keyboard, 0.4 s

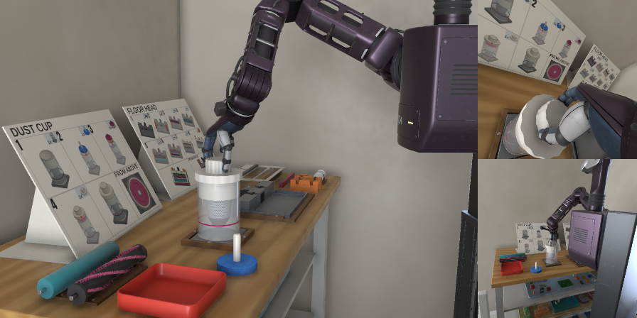R -42 211 1105, 1 100 0, -63 1 77, 47, tips 19 10 104, 19 70 105, 4 70 105, -8 33 50, -18 33 45. Base. Camera 381, 0 18 98, 100 0 0

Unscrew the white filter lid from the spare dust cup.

> r1 s1 q45 x15 thumb -2 0 1 ring 0 1 -1 little 0 1 -1
